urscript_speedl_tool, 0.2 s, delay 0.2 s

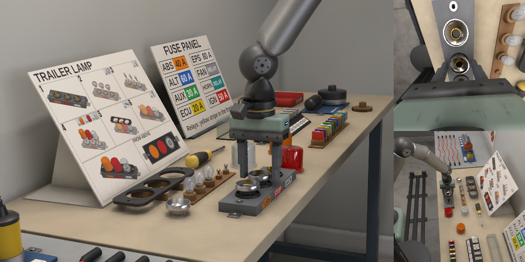R 114 380 1227, 0 100 0, -90 0 44, 57. Camera 425, -1 23 97, 100 4 0

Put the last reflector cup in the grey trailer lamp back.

speedl(in_tool([0.093, 0.059, -0.069, 0.00, 0.00, 0.00]), a=5)
rq_move(123)
